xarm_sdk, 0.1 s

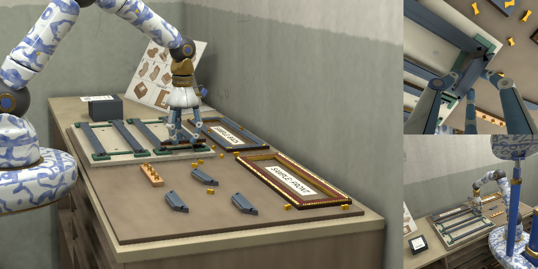R 530 23 74, -1 0 -100, 2 -100 0, 40, tips 0 -27 153, 25 14 152, -25 14 152. Base. Camera 28 -1766 554, 29 92 -25, 95 -30 0
arm.set_servo_cartesian([530.3, 22.6, 74.0, -180.0, 0.5, 1.4])
arm.set_gripper_position(240)
arm.move_thumb(0.0, -27.2, 153.0)
arm.move_index(24.7, 14.3, 151.9)
arm.move_middle(-24.6, 14.2, 151.8)
base.move(0.0, 0.0, 0.0)

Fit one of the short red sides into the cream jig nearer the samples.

arm.set_servo_cartesian([530.7, 28.1, 72.9, -179.7, 0.6, 0.0])
arm.set_gripper_position(151)
arm.move_thumb(0.0, -17.0, 150.1)
arm.move_index(22.1, 7.6, 150.5)
arm.move_middle(-21.9, 7.5, 150.3)
base.move(0.1, 0.1, 0.0)
